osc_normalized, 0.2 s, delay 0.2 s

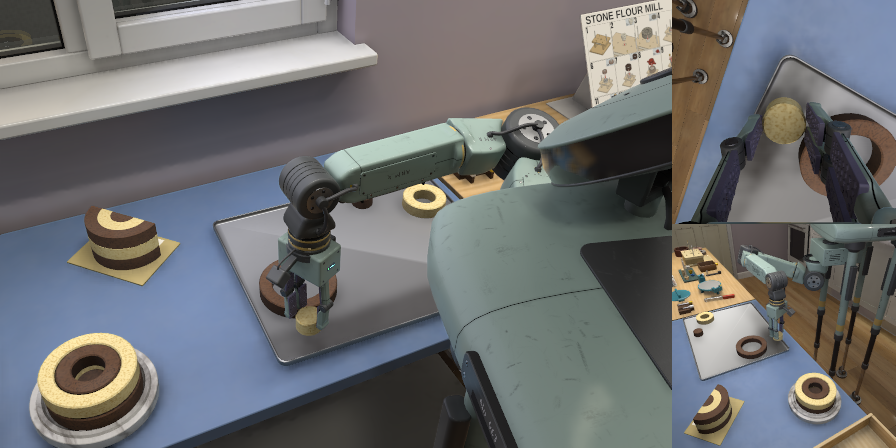R 479 266 81, 0 1 -100, 73 68 0, 43. Base. Camera -283 361 872, 77 -14 -62, -16 -99 2

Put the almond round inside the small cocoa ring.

[-0.008, 0.049, 0.017, 0.000, 0.000, 0.000, 0.28, 0.000, 0.000, 0.000]
